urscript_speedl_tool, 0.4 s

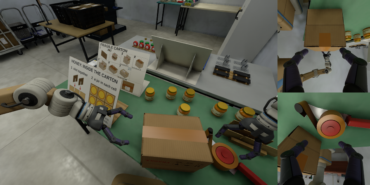R 382 495 168, -37 91 -18, 61 9 -79, 87, tips 0 -53 146, 0 50 147. L -43 412 203, 82 56 -9, 8 4 100, 90, tips 0 54 146, 0 -53 147. Base. Camera 625, 0 72 69, 100 0 0

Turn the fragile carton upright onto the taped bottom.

speedl(in_tool([-0.012, -0.022, -0.006, 0.28, -0.53, 1.05]), a=5) # right
rq_move(74) # right
set_thumb([0.000, 0.000, 0.000]) # right
set_index([0.000, 0.000, 0.000]) # right
speedl(in_tool([0.046, 0.002, -0.007, -0.04, 0.07, 0.05]), a=5) # left
rq_move(74) # left
set_thumb([0.000, 0.000, 0.000]) # left
set_index([0.000, 0.000, 0.000]) # left
set_base([0.000, 0.000, 0.000])
